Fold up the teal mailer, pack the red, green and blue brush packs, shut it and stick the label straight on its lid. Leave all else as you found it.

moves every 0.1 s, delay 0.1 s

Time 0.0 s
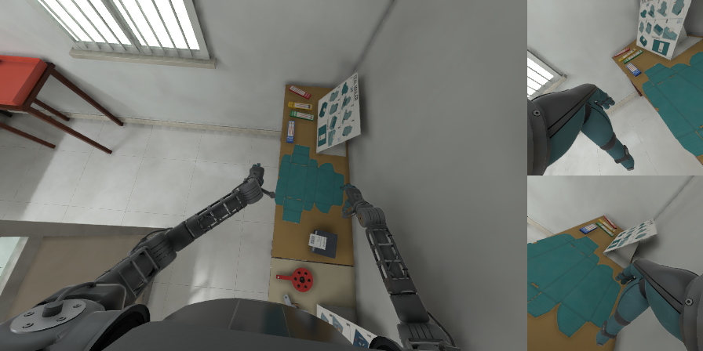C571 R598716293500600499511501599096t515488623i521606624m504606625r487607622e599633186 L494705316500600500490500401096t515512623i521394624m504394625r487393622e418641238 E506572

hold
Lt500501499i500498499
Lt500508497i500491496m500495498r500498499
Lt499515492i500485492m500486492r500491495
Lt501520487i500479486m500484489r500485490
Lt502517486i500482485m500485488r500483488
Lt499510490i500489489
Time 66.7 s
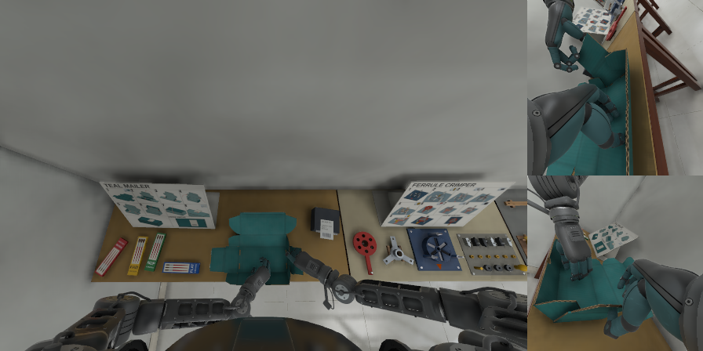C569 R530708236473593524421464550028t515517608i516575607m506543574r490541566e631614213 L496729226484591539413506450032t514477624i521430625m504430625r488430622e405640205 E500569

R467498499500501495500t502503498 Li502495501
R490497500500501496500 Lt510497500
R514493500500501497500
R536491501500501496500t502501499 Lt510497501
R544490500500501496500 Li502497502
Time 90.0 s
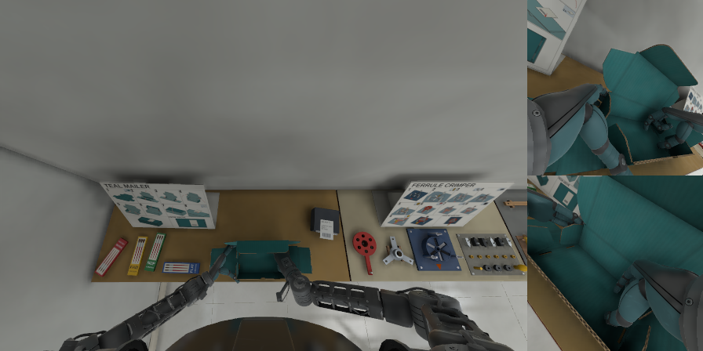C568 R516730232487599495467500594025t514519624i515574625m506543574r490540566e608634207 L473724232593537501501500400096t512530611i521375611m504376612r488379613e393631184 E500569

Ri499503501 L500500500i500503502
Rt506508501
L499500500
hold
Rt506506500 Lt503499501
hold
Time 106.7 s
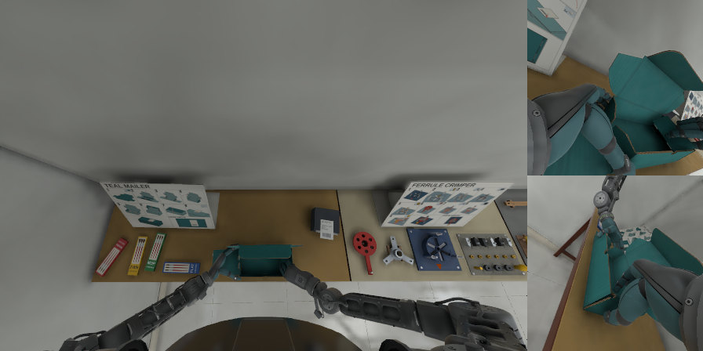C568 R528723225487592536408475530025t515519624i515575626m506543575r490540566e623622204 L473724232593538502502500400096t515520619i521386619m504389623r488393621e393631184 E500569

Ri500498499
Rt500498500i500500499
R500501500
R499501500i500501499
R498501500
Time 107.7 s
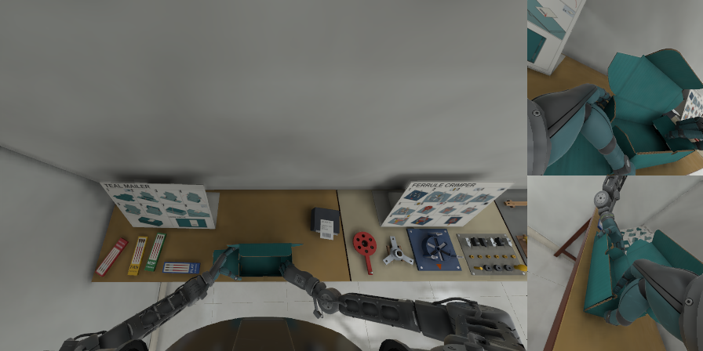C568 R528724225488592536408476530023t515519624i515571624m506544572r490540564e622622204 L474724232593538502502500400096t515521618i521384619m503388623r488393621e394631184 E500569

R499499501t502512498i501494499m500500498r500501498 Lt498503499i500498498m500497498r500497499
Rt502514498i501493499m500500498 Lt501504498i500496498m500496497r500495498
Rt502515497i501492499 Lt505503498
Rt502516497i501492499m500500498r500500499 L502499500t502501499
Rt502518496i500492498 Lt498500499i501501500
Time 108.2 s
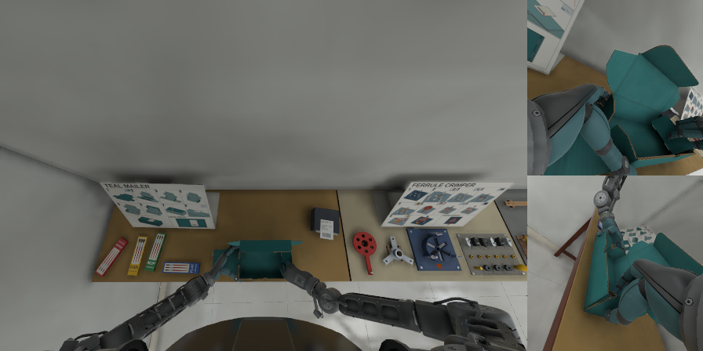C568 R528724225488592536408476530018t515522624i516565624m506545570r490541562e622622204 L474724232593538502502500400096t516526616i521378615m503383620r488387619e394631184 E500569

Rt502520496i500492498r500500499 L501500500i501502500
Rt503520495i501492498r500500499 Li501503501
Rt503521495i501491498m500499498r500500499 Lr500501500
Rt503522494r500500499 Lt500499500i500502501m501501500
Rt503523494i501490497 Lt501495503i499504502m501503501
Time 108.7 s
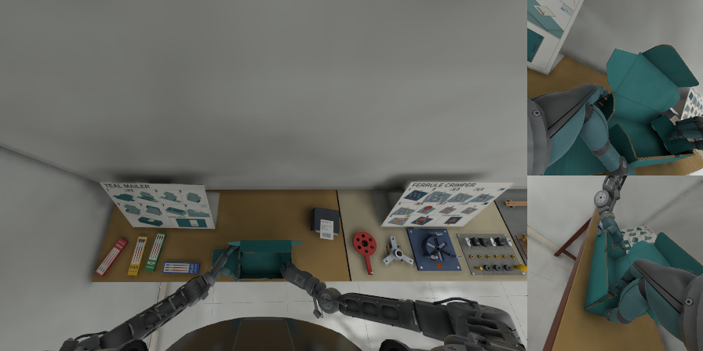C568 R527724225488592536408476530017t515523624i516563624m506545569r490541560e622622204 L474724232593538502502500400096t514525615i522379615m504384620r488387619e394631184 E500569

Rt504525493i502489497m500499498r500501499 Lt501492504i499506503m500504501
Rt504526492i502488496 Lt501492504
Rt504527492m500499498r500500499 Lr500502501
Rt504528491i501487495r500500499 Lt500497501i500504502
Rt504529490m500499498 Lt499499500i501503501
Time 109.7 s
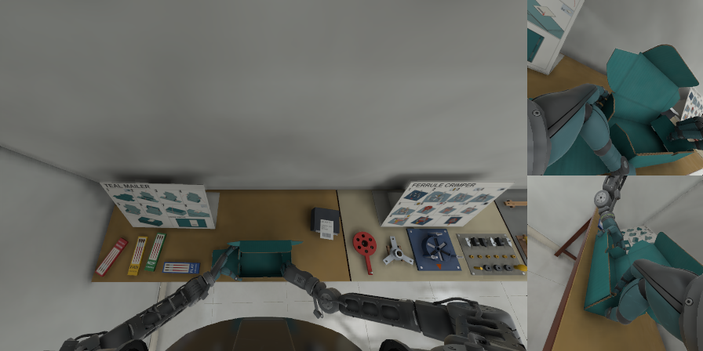C568 R527724225488593536408476530014t515524624i517561623m506546566r490542558e622622204 L474724232593538502502500400096t514523616i521380616m504385621r487388619e394631184 E500569

Rt505534487i502482493 L501500498t501475508i500516506m500509502r500503501
Ri503481492m500499499r500500499 Lt501466508i500521507m500512502r500505501
Rt506535486i504480492 L502500498m500511502
R500499500t506537485m500499498 Lt500469506i500520507m500513503r500505502
R501499500t506537484i503479491 Lt500470506r501504501
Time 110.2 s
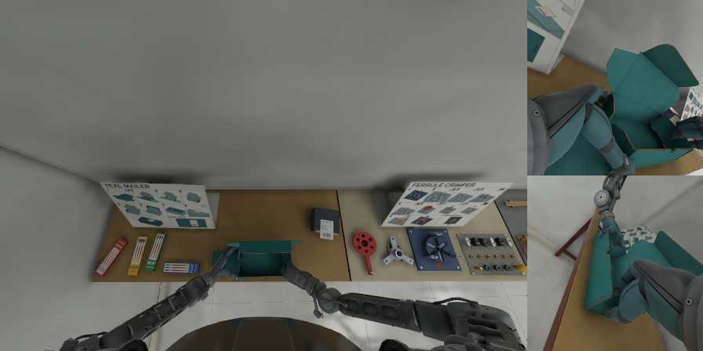C568 R528724225488593536408476530013t516525624i518561623m506546565r490543557e622622204 L474724231593538502502500400096t515517619i521384617m504388621r487390619e394631184 E500569

Rt506537484i502478490r500501499 Lt500471505i500519506m500512502
R500500501m500499499 Lt500474505i500518506m499511502r501504501
R501500502 Lt500477505i500516506m499510502r500503501
R501499501500501500500 Lt499479505i501514505m499509501
R501499501 Lt499482504i501513505m500508501
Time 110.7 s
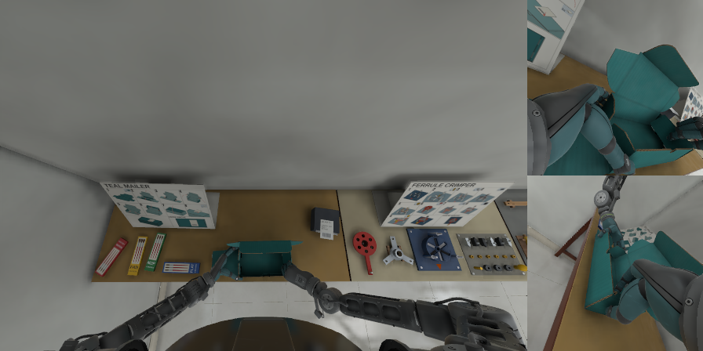C568 R528724225488593536408476530011t515527624i516561623m506545563r490543556e623622204 L474724231593537502502500400096t515518619i521384617m504388622r487391620e394631184 E500569

L501501499t498484504i501513505
R500500501 Lt498485504i501512505m500507502
Lt498487504i501511505
Lt498487503
R499500501t503519495i501488496 Lt498489503i501510504m500507501
R498499501t500501500i500499500 Lt498491503i501509504m500506501
R496499501t500498500i500502500 Lt498492502
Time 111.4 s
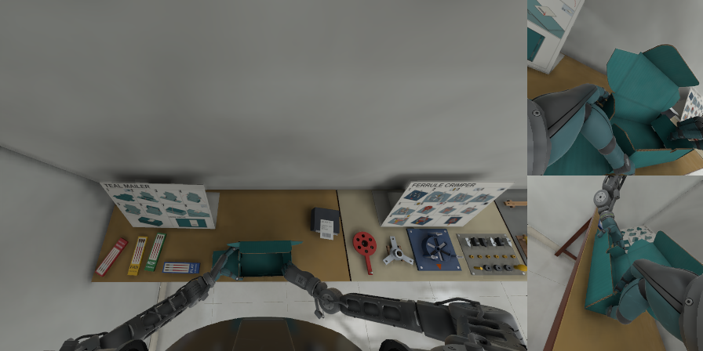C568 R528724225488593536408476530012t515526624i516561624m506545562r490543556e623622204 L474724231593537502502500400096t514518619i521383617m504388622r487391620e394631184 E500569

R496499501t501497499i501504500 Lt498492502m499505501
R497500500t501500499 Li501509504m499507502
R498500500i500502500 Lt499492502i501504502r501504502
Rt501504499 L501500500i501502501
Rt501507500i499502501m500499511r500497510 L501500499t500494502r501505502
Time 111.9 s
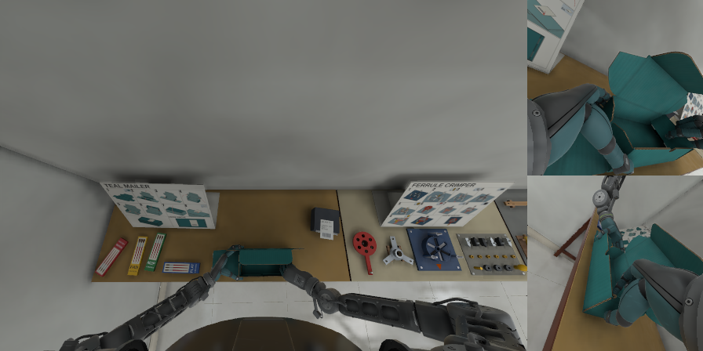C568 R527723225488592536408476531022t515519624i517566624m506545563r490543556e622622204 L475724231593537502502500400096t513515620i522389620m503390623r487390620e394631184 E500569

Rt501513499i500495500m500499509r500497508 Lt500497501i500501500m500504501r501506502
Rt502521496i501488497m500500504r500499503 Lt500498500i500499500m500503501r501504501
Rt502521495i502485495m500500497r500500497 Lt501500500
Rt502516497i501493498 Lt500501500i500499500m500503501r501503501
Rt502510498i499503501m500500497r500500497 Lt500501500
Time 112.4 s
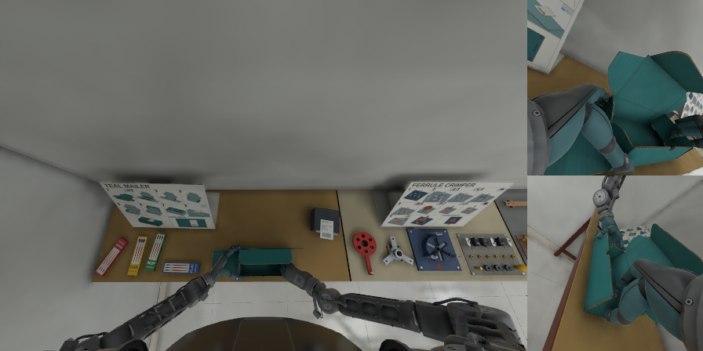C568 R527723225488593536408476531014t514522624i517557622m506544569r490541561e622622204 L474724231593538502502500400096t514516620i522386619m503389623r487390620e394631184 E500569

Rt502507499i499508503m500500497r500501497 Lm500502501r501502501
Rt502506499i499509502m500500497 Lt500500499
Rt502504499i499506501 Lt501500499i500501500m501502500
Rt501503500m500500501r500500501 Lt501501499r500502501
Rt501502500i500502500r500500503 Lt500499501r500503501
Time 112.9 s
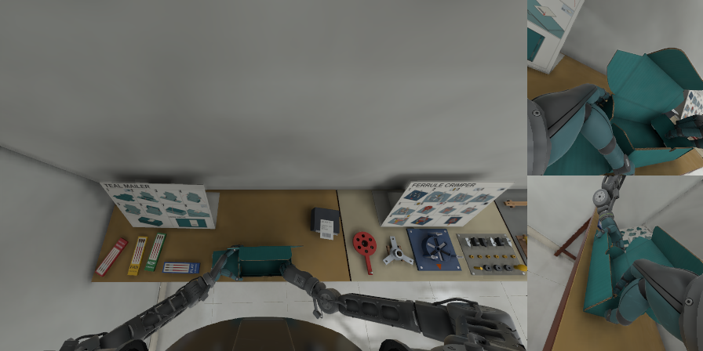C568 R527723225488593536408476531020t515521624i516567625m506544565r490542558e622622204 L474724231593538502502500400096t515519619i521385619m503389623r488390621e394631184 E500569

Rt501504500i500499500m500499503 Lt500494502i500504502m500503501
Rt501506500i500497500 Lt500489504i500506503m500505501r500504501
Rt501510499i500493499m500499500 Lt500489503i500507503
Rt501510498m500501498r500500498 Lt500492502i500505502
Rt501509498i500496499m500500497 Lt500493502i500503501r500505501
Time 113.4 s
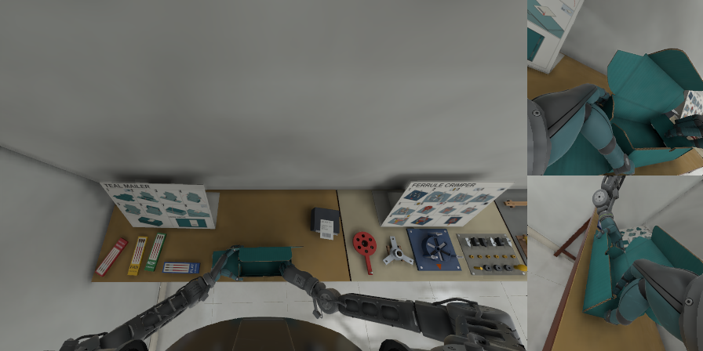C568 R527723225488592536408476531020t514520625i515566625m506543568r490542560e622622204 L475724231593538502502500400096t514516620i521387620m503390623r487390621e394631184 E500569

Rt501506499i501500500m500501498r500501497 Lt500497501i500501500
Rt501504499i500502500r500500499 Lt499498500i501500500m501503501r500505501
R500500500t502511498i501494498m500500502r500500501 Lt499499500i501499500r500503501
R501500500t503524494i503481494m500500502 Lt499499500
R502500500t505536488i505470487m500500501
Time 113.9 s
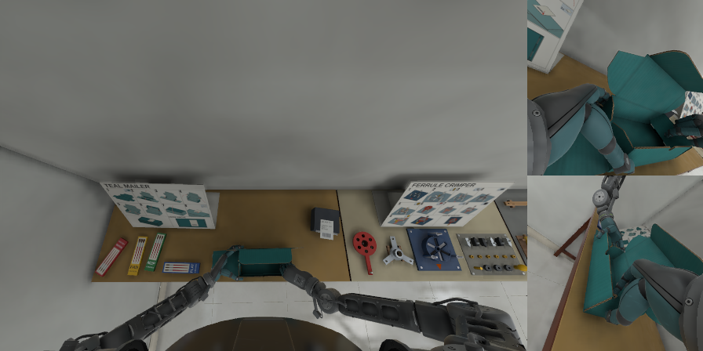C568 R527723225488592536408476531018t514521624i516564624m506544566r490542558e622622204 L475724231593538501501500400096t514517620i521386619m504390623r487390620e394631184 E500569

R502500500t505537486m500500498r500501498 Li500502501r500504501
R502500500t506540484i503480491m500500497
L501500500r500503501
R501499500r500500499
R501499500i504478489m500500499
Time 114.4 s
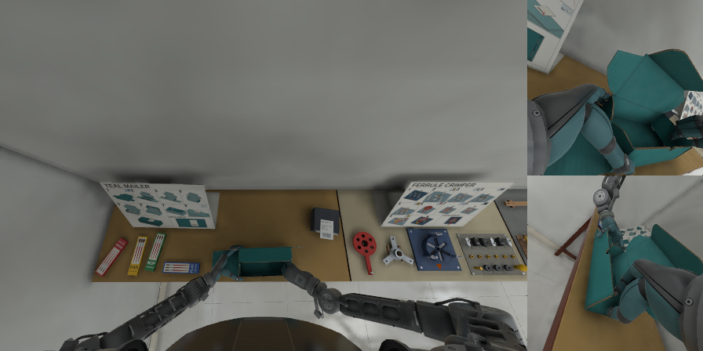C568 R528723225488593536408476531008t513528624i517555622m506545564r490543557e623622204 L475724231593538502502500400096t514517620i521386619m504390623r487390620e394631184 E500569

Rt507535484i504478488r500500499 Lt500499501i500501501
Rt507535485 Lt500499500
hold
Lt500499500i500501500m500501500r501502501
hold
hold
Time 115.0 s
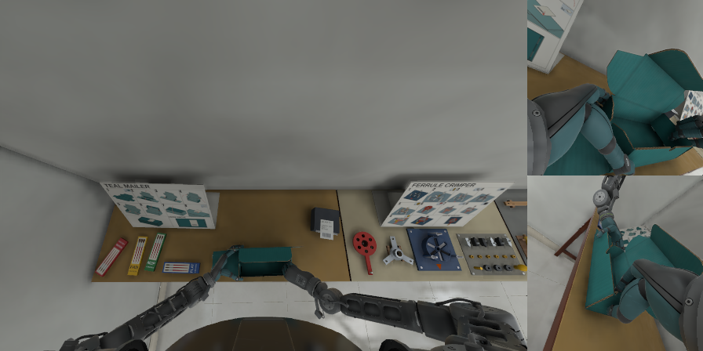C568 R529723225488593536408476531007t513529624i517555622m506546563r490543556e623621204 L475724231593538502502500400096t514518619i521385619m504389623r488390621e394631184 E500569

Lt500498501i500502501m500502501r500504501
R500500501500500501500 Lt500496501i500503501m500503501
R501500501500500504500
R502499501500500508500 Lt499497501
R502499500500500510500 Li501501501
R502499500500500511500 Lt498497501i501502501m500504501
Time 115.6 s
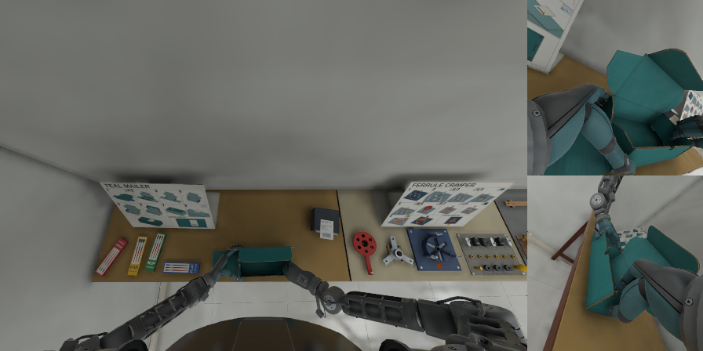C568 R529723225480591536410469531007t512529623i517555623m506546563r490543556e623621206 L475724231593537502502500400096t515517620i521386619m504390623r487391621e394631184 E500569

R502499500500500511500t509535485i504478489 Li501502501m500503501
R502498500499500512500 Lt499498501i500502501r500503501
R502498500499500512500 Lt499499500m500502500r500502501
R501498500500500511500t510533485i504476487 Lt499500500i500501500
R500499500500500508500 Lm500501500
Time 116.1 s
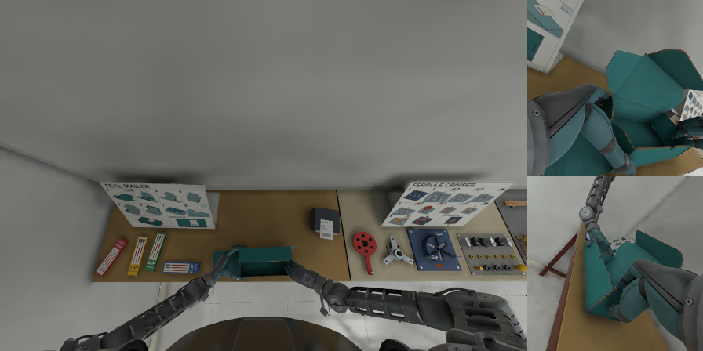C568 R530722225463586535418452531007t512530623i517557624m506546563r490543556e623621211 L475724231593538502502500400096t515518620i521386619m504390623r487391621e394631184 E500569

R500499500
Li500501501m500502501r500503501
Lt499498501
hold
Lt499498500
Lt499499500m500501500
Rt507519494i502485494 Lt500499500i500501500r500501500
Rt501502500i500499500 L501500499t500501500i500501500m500501500r500501500
Rt500498500i500502500 Lt500502499i500498499m500498499r500498499
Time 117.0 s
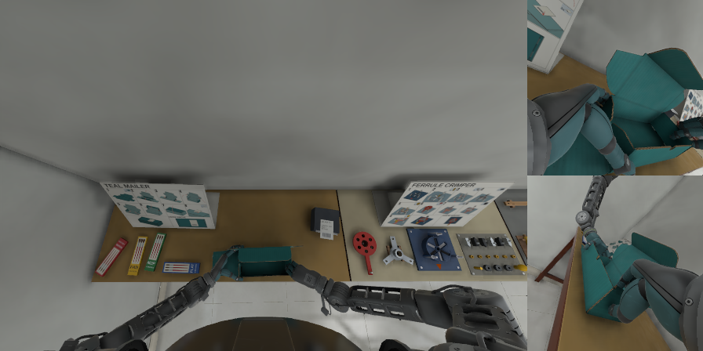C568 R530722225462586535418451531007t512530623i518558624m506546563r490543556e623621211 L475724231593538502502500400096t515519619i521386619m504390624r487391621e394631183 E500569

Lt500502499i500497499r500498499
Rm500501500 Li500498499m500498499
hold
R500501500500500497500t504502501i497504501m500498509r500498507
R500501500500500491500t505506500i498499500m500497511r500497509
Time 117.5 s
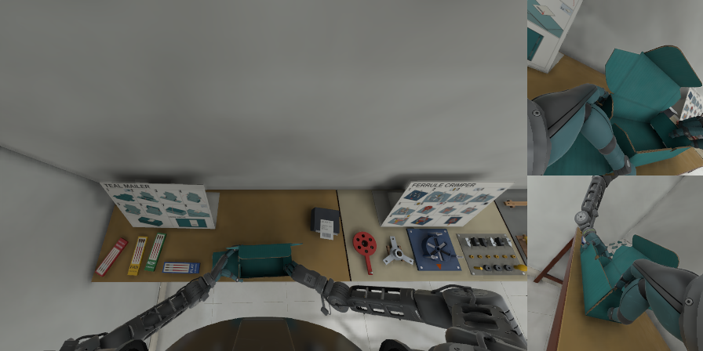C568 R529722225461585535419450531013t511526623i518561624m506546563r490543556e623621211 L475724230593537502502500400096t515522618i521382617m504387622r487389620e394631183 E500569

R499501500500500487500t504512498i499493498m500498506r500499506 Li500502501
R499501500500500485500t502513497i501487496m500500498r500501498 L500500499
R498502500500500484500t500507498i501492497m500500497r500500497 Li500503501
R498502499500500484500t499504499i501496499m500500497r500500497
R500502498500499487500t499511497i502488496m500501498r500501498 Li500503501
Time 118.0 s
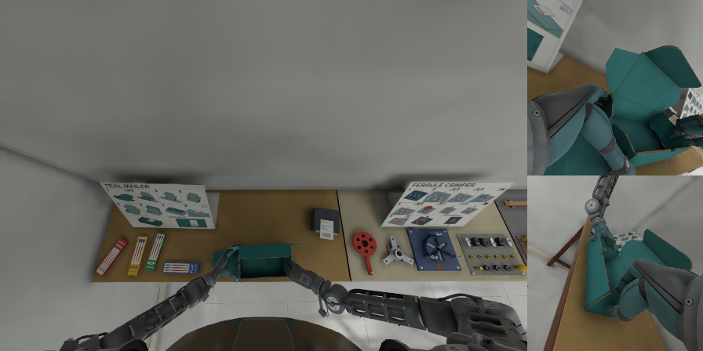C568 R530723225484592535409473531007t514530623i516561624m507543568r490541560e624620204 L475724230593537502502500400096t514522618i521382617m504387622r487389620e394631183 E500569

R501502498500499494500t501522492i504477490
R503501499t503533486i506467483m500501498r500501498
R503501500501500501500m500500498r500501498 Li500502501
Rm500500497r500501498 Lt501499500
R501500501i506469483
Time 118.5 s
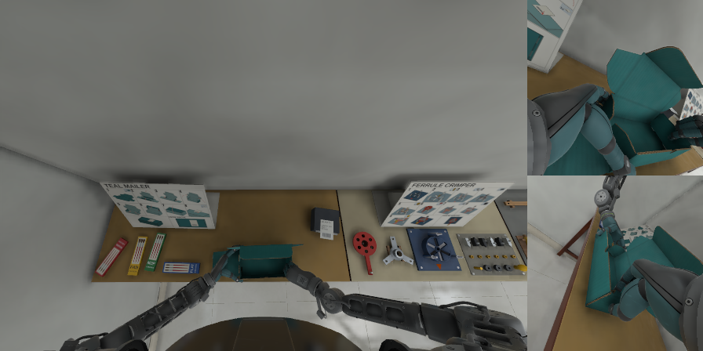C568 R531723225489593535407477530002t512534623i517558624m507544565r490543557e624620202 L475724230593537502502500400096t515522618i521384618m504387622r487389620e394631183 E500569

R501500501500499501500r500500499
Lt500499500i501500500m500501500r500499499
R501500500 Lt500495502i500501501m500503501r500502500
Lt500491503i500503501m500504501
hold
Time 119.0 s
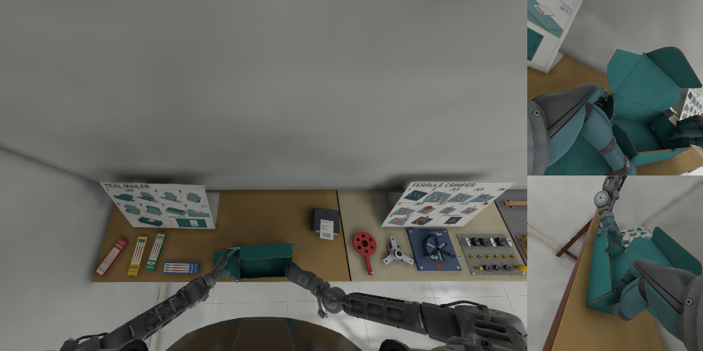C568 R531723225487593535407476529002t512534623i516558624m507544563r490543556e624620203 L475724230593538501502500400096t515519619i521384618m504388622r487389619e394631183 E500569

Li500504502r501501500
Lt499495502
Lt499496501i500503501
Lt499498501i500502501
Rt503530486m500501500 Lt499499500i500501500m501502500r500499500
L501500501
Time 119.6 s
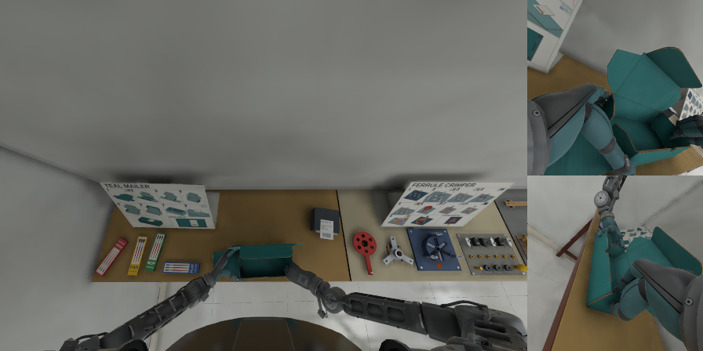C568 R531723225487593535407476529002t511535623i516558624m507545563r490543556e624620203 L475724230593538501501500400096t515519619i521384618m504388622r488389619e394631184 E500569

Lt499500500i499500500
Ri506468482 Lt500499501i500501501m500503501r500501500
Lt501496501i500503501m500504501
Lt501496501i500502501m500503501
Lt501497500m500502500r500499500
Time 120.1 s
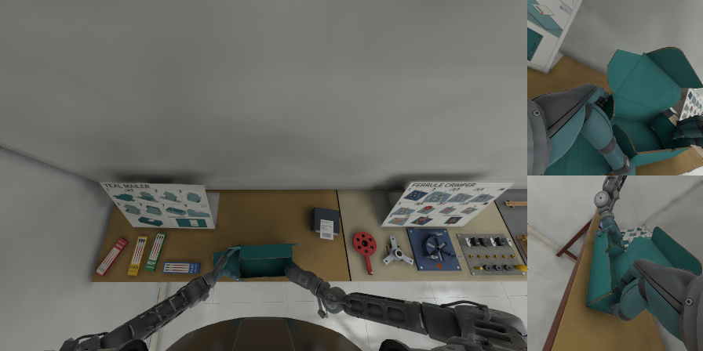C568 R531723225487593535407476529002t511535623i517557624m507545563r490543556e624620203 L475724230593538501501500400096t515519619i521384618m504388622r488389619e394631184 E500569

Lt500499500
Lt499498501m500503501
R500501500500500498500 L500500499t499496501i500503501m500504501r500501500
R499502499500500497500 L501500499t500495502
R498503499501500495500t502529487i505470483 L501500499t500496501
R498504500501499495500 L502500499
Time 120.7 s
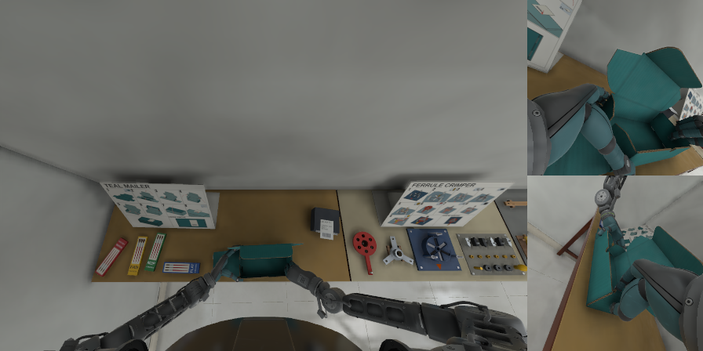C568 R531724225490593535407479530001t510535622i517556623m507545563r490543556e624620202 L475724230593538502502500400096t515519619i521384618m504388622r488389619e394631183 E500569

R498504500500499495500 Li500503502
R498504501500500495500
R498504501 Lt500496502i500505502m500505501
R499504501 Li501505502
Rt506529487i505474485 Lt500497501i501503501
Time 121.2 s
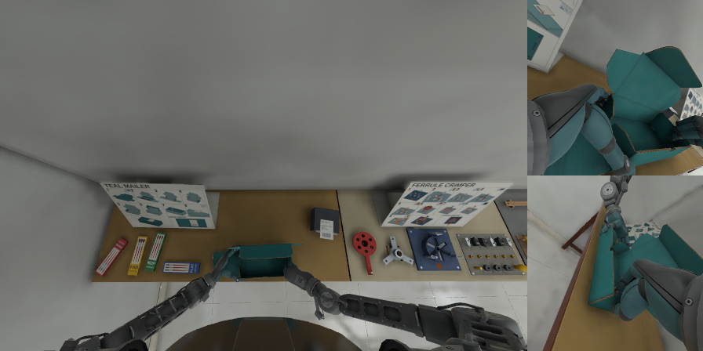C568 R531724225497593536406485530000t508535622i517553623m507545563r490543556e623621201 L475724230593538502502500400096t515519619i520385618m503388622r487388619e394631183 E500569

Lt501497501i501501501m501503501
Lt501498501r500499500
R499505501
R500508501 Lt500499500i501502501m500503501
R500511501 Lt500499500i501501500r500501500
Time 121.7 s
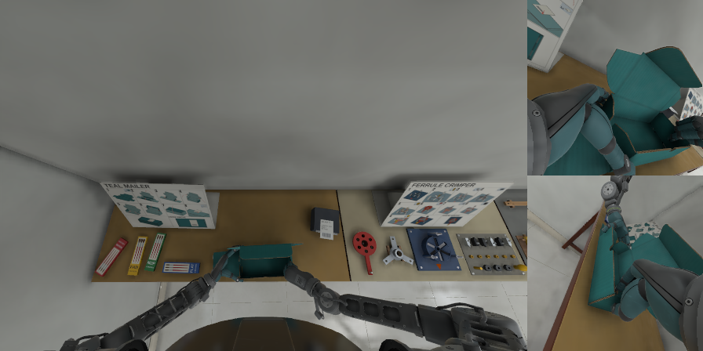C568 R531725225497593536406485530000t508535622i517552622m507546562r490543556e622622201 L475724230593538502502500400096t515520619i521384618m504388622r487388619e394631183 E500569

R500512501t511530486i505477487 Lt501500500m500502501
R500512501
Lt500498500i500502501r500499500
Lm501503500
hold
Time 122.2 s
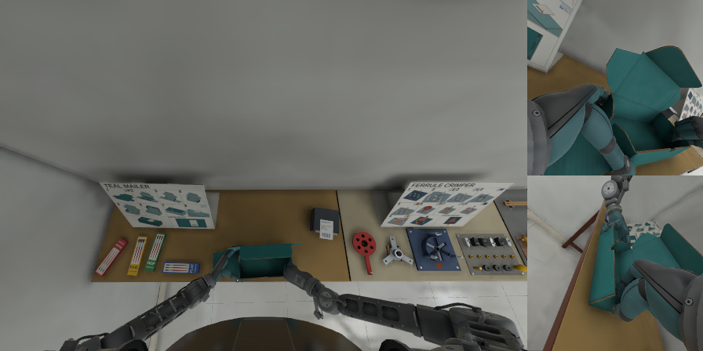C568 R530725225498593536406486530000t508535622i517550622m507546561r490543556e622622201 L476724230593537502502500400096t515520618i521384617m504388622r487388619e394631183 E500569

Lt500496502i500504502r500501500
Rt511528488i504482489 Lt500495502i500505502m500504501r500502501
R500513500t509520493i502489494r500501499 Lt500494502
Rt509515496i501494497 Lt500494502i500505502r500501500
R501514500t509512497i501497499m500499502 Lt500494502m500505501r500502501
R501513500t509510498i500499500 Lt500496501
Rt508509498i499502500 Lt499497501r500501500
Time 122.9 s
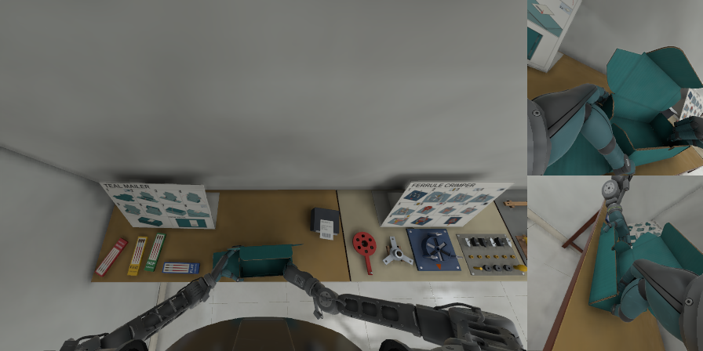C568 R530725225497593536406486530000t508533623i518550621m507546560r490544555e622622201 L476724230593537502502500400096t515517619i521385618m504389622r487389619e394631183 E500569

R502513500t508508499i499503501 Lt499498501i500503502r500501500
R502513499t508508499i500503501
Rt507507499i499503501 Lt499499500i501502501m500503501r500499500
Lt499500500i501501500m500502501
R500500499500500500500i499502501r500499500 L500500499i501500500
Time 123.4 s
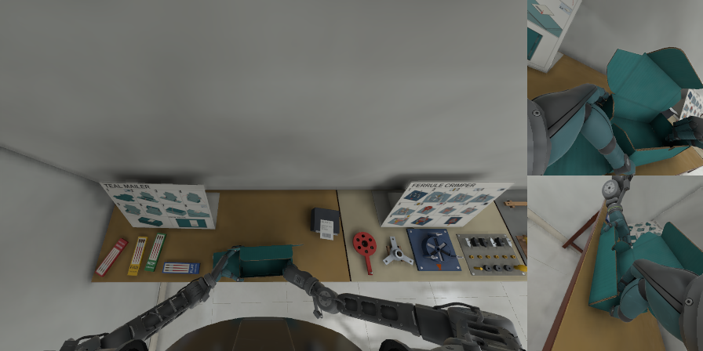C568 R530726225497593536405486529005t509530624i517554623m507545559r490544555e622623201 L476724230593537502502500400096t515518619i521385618m503389623r487389619e394631183 E500569

Lr500501500
Rr500499501
Rt504508498i500497499 Lt500499500i500501501m501502500
hold
Li500503501r500499500
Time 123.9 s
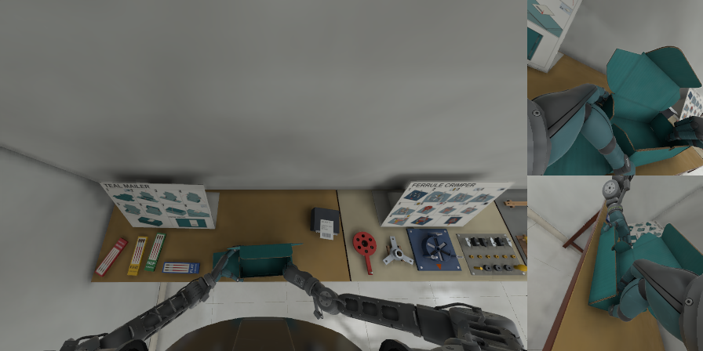C568 R530725225498593536405487529005t511531624i516556624m507546561r490543556e622622201 L475724230593537502502500400096t515519619i521383618m504388623r487389619e394631183 E500569

Rt504508499i500499500m500499503 Lt500496501i500506502m500503501
L500500499t500491503i500508503m500505501r500501500
Lt499486504i500509504m500507502r500503501
Lt499486504i500509503m500507501
Rt504507498 L500501500t500488503i500506502
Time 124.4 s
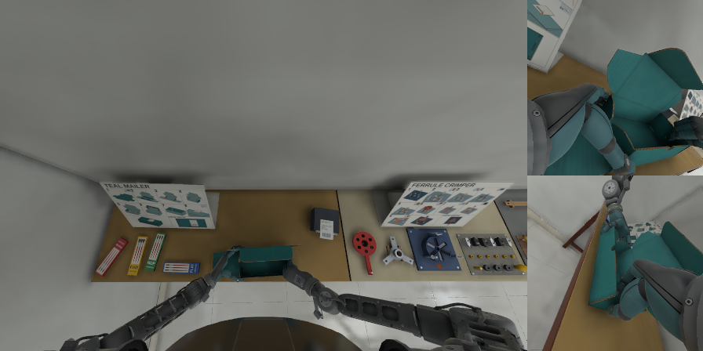C568 R530725225498593536405486529005t511531624i516556624m507545561r490543556e622622201 L475724230593537502502500400096t515516620i521389620m504390623r487390619e394631183 E500569

Lm500507501
Rm500499503r500500501 L500500499t500491503i500503502r500503501
Lt500494502
L501500499t500495501i500503501m501505501
Lt500497500i500501500r500502501
Lt500499500i501500500m501504501
Lm500505501
